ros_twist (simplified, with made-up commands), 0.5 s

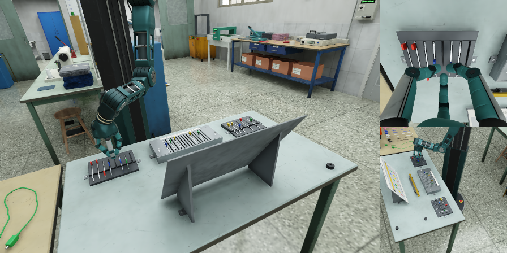R 40 -377 893, 2 0 -100, 98 20 2, 14, tips 0 -15 152, 13 8 153, -14 8 153. Base. Camera 568 -937 1375, -28 83 -48, 96 28 -6

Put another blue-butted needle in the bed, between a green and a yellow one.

twist: {linear: {x: -0.029, y: -0.025, z: -0.062}, angular: {x: 0.01, y: 0.02, z: 0.00}}
gripper: {position: 0.014}
thumb: {thumb_x: 0.000, thumb_y: 0.000, thumb_z: 0.000}
index: {index_x: 0.000, index_y: 0.000, index_z: 0.000}
middle: {middle_x: 0.000, middle_y: 0.000, middle_z: 0.000}
cmd_vel: {linear: {x: 0.000, y: 0.000}, angular: {z: 0.000}}
